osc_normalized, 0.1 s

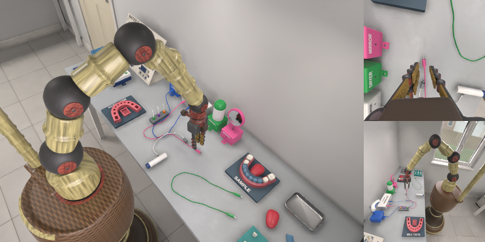R 534 -189 69, 1 -6 -100, -100 0 -1, 30. Base. Camera -62 -552 1066, 51 39 -77, 63 -78 2

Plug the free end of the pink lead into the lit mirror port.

[0.001, 0.019, -0.059, 0.000, 0.001, 0.028, 0.54, 0.000, 0.000, 0.000]
